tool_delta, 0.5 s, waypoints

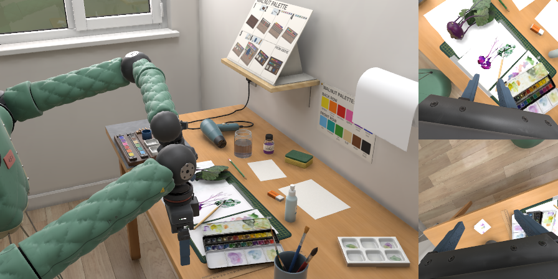R -80 667 848, 0 100 0, -24 0 97, 110. L -85 698 1222, 22 92 32, 83 0 -56, 39. Base. Camera 857, -1 43 90, 100 2 0

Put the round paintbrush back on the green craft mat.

R501499500500500500500 L448536438501500500571 B500500500
